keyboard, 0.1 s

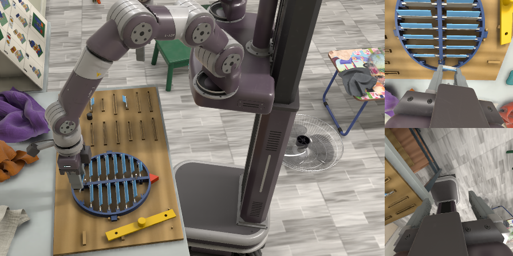R -120 983 1358, 0 100 0, 12 0 99, 94. L -250 993 780, 5 100 0, 1 0 -100, 30. Base. Camera 1072, 4 71 70, 100 -5 0

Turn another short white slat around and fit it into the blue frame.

L> f7 s2 q2 x8
